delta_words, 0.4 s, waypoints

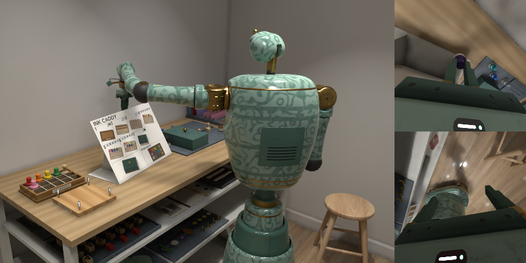R 505 883 1838, 0 100 -1, 99 0 11, 110. L -371 505 1805, -8 100 2, 28 0 96, 17. Base. Camera 1573, 1 32 95, 100 -2 0

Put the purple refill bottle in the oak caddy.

R up 1 near 1 tipaway 0 L near 2 tipaway 0 close 17 B458542499
